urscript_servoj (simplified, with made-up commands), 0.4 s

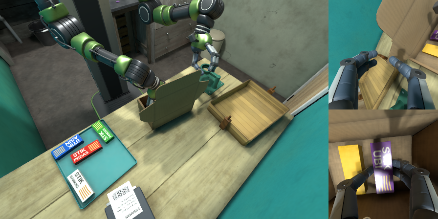R joints -25 16 73 32 -61 103, 582 48 804, 26 -3 -97, -5 -100 2, 37, tips 0 -28 145, 12 26 147, -12 26 146. L joints 15 11 105 34 -105 -1, 638 232 1008, 81 -32 -49, -59 -39 -71, 26, tips 0 22 146, 12 -21 146, -12 -21 146. Torso joints 673. Base. Camera 926 -194 1413, -45 35 -82, 56 82 5
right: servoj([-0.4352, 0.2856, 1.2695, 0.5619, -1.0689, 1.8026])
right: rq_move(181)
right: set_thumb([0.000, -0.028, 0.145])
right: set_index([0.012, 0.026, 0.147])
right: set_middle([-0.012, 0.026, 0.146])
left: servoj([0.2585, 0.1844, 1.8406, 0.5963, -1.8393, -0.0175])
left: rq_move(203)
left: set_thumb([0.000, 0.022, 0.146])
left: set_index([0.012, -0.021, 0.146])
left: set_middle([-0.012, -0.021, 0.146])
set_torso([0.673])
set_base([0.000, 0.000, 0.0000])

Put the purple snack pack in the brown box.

right: servoj([-0.4348, 0.2797, 1.3189, 0.5498, -1.1059, 1.8281])
right: rq_move(164)
right: set_thumb([0.000, -0.032, 0.145])
right: set_index([0.012, 0.031, 0.147])
right: set_middle([-0.012, 0.031, 0.146])
left: rq_move(202)
set_base([0.000, 0.000, -0.0001])
